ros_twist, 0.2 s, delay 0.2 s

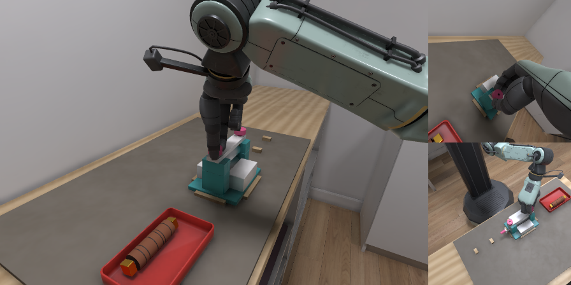R 717 15 126, 1 1 -100, 35 -94 -1, 21, tips 20 35 148, 31 76 149, 8 75 149, -14 52 68. Camera 522 415 334, 41 -82 -41, -89 -46 2

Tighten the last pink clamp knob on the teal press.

twist: {linear: {x: -0.004, y: 0.001, z: 0.004}, angular: {x: 0.01, y: -0.01, z: -0.80}}
gripper: {position: 0.006}
thumb: {thumb_x: 0.000, thumb_y: 0.000, thumb_z: 0.000}
index: {index_x: 0.000, index_y: 0.000, index_z: 0.000}
middle: {middle_x: 0.000, middle_y: 0.000, middle_z: 0.000}
ring: {ring_x: 0.000, ring_y: 0.000, ring_z: 0.000}
